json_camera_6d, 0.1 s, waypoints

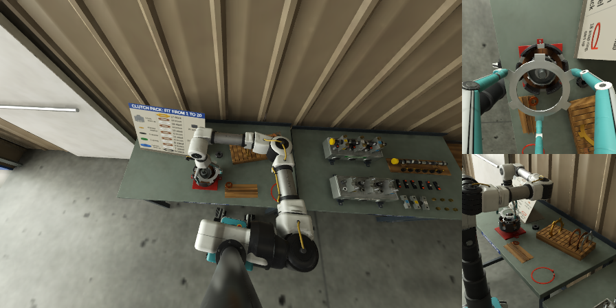R -141 103 1001, 1 43 90, 60 -73 34, 152, tips 0 -81 199, 72 42 200, -71 42 200. Base. Camera 1122, 0 -42 -91
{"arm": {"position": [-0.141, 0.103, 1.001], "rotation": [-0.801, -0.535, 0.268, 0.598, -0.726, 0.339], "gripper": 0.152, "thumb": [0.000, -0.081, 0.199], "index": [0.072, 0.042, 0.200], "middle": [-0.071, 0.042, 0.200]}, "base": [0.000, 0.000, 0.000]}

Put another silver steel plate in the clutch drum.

{"arm": {"position": [-0.172, 0.112, 1.048], "rotation": [-0.832, -0.499, 0.241, 0.554, -0.756, 0.349], "gripper": 0.137, "thumb": [0.000, -0.059, 0.202], "index": [0.042, 0.024, 0.203], "middle": [-0.041, 0.024, 0.204]}, "base": [0.000, 0.000, 0.000]}
